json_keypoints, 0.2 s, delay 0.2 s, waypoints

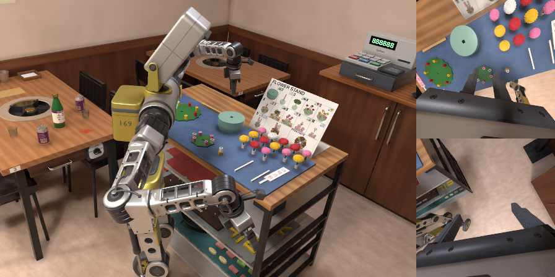R 363 -486 219, 37 21 -91, 49 -87 0, 110. L 346 363 313, 7 18 -98, 16 -97 -17, 32. Base. Camera 221 -1285 1000, 1 86 -51, 100 3 7
{"right": {"points": [318.6, -511.3, 327.3, 331.4, -429.5, 218.8, 394.6, -543.1, 218.5]}, "left": {"points": [336.9, 341.3, 430.7, 349.8, 337.5, 308.6, 341.6, 388.3, 317.4]}, "base": [0.0, 0.0, 0.000]}

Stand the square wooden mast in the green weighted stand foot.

{"right": {"points": [318.2, -511.5, 327.1, 331.3, -429.7, 218.7, 394.6, -543.3, 218.6]}, "left": {"points": [345.1, 416.8, 379.6, 331.9, 417.2, 257.5, 335.3, 468.1, 268.5]}}
